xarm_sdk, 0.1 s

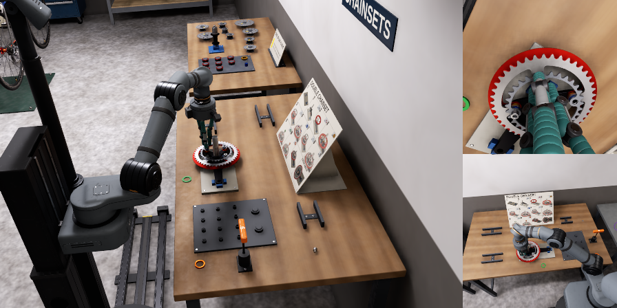R 419 449 67, -1 1 -100, 20 98 1, 12. Base. Camera 449 -1100 1070, 4 82 -57, 100 -8 -5
arm.set_servo_cartesian([419.4, 449.2, 66.9, 179.6, -0.5, 168.4])
arm.set_gripper_position(79)
base.move(0.0, 0.0, 0.0)

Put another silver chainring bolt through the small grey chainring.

arm.set_servo_cartesian([419.4, 449.2, 64.9, 179.6, -0.5, 168.3])
arm.set_gripper_position(57)
